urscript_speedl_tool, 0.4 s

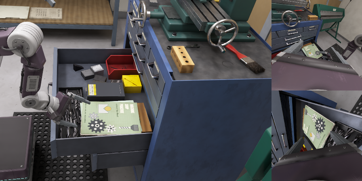R -130 922 893, 69 63 36, -41 75 -53, 110. L -241 510 1145, 73 45 -51, -56 -3 -83, 110. Camera 1078, 8 64 76, 99 -13 0

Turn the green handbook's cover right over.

speedl(in_tool([0.001, -0.001, 0.003, 0.00, 0.00, 0.00]), a=5) # right
rq_move(0) # right
speedl(in_tool([0.000, -0.002, 0.002, 0.00, 0.00, 0.00]), a=5) # left
rq_move(0) # left
